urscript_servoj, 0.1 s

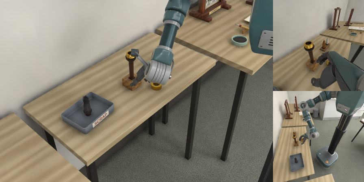R joints 61 25 -120 92 -153 97 25, 482 -164 94, 62 -7 -78, -12 -99 -1, 54, tips 15 12 124, 23 81 125, 7 81 125, -10 40 66, -21 39 60. Torso joints 841. Base. Camera 129 788 892, 27 -71 -65, -94 -33 -3
servoj([1.0666, 0.4320, -2.1025, 1.6132, -2.6661, 1.7009, 0.4402])
rq_move(111)
set_thumb([0.015, 0.012, 0.124])
set_index([0.023, 0.081, 0.125])
set_middle([0.007, 0.081, 0.125])
set_ring([-0.010, 0.040, 0.066])
set_little([-0.021, 0.039, 0.060])
set_torso([0.841])
set_base([0.000, 0.000, 0.0000])

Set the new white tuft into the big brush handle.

servoj([1.0528, 0.5386, -2.1037, 1.6789, -2.6559, 1.7265, 0.5026])
set_base([0.000, 0.000, -0.0004])
